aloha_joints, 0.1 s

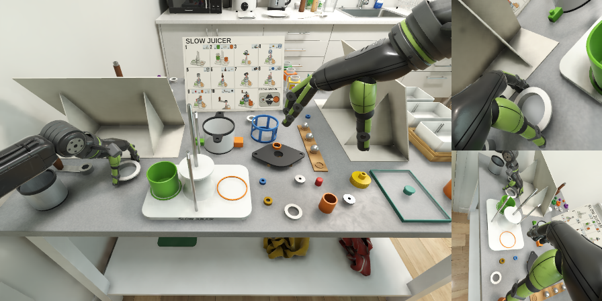R joints 108 57 -70 114 109 -81 9, 392 -154 1128, 0 -1 -100, 57 82 -1, 96, tips 15 -12 123, 21 106 124, 4 106 125, -13 107 122, -28 104 102. L joints 66 57 -70 88 67 -53 17, 582 307 843, 0 0 -100, -96 27 0, 86, tips 15 5 124, 24 -96 126, 7 -97 125, -10 -40 66, -22 -39 60. Torso joints 360. Base. Head 0 41. Camera 107 0 1336, 75 0 -66, 0 -100 0
[1.158, 0.987, -1.224, 1.530, 1.168, -0.930, 0.297, 0.90, 0.015, 0.005, 0.124, 0.024, -0.096, 0.126, 0.007, -0.097, 0.125, -0.010, -0.040, 0.066, -0.022, -0.039, 0.060, 1.889, 0.987, -1.220, 1.986, 1.907, -1.409, 0.161, 1.00, 0.015, -0.012, 0.123, 0.021, 0.106, 0.124, 0.004, 0.106, 0.125, -0.013, 0.107, 0.122, -0.028, 0.104, 0.102, 0.360, 0.000, 0.000, 0.000, 0.000, 0.719]

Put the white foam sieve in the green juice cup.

[1.158, 0.988, -1.224, 1.531, 1.168, -0.931, 0.297, 0.80, 0.015, 0.001, 0.125, 0.024, -0.092, 0.125, 0.007, -0.094, 0.125, -0.010, -0.041, 0.066, -0.021, -0.039, 0.060, 1.889, 0.988, -1.220, 1.986, 1.907, -1.409, 0.161, 1.00, 0.015, -0.012, 0.123, 0.021, 0.106, 0.124, 0.004, 0.106, 0.125, -0.013, 0.107, 0.122, -0.028, 0.104, 0.102, 0.360, 0.000, 0.000, 0.000, 0.000, 0.719]
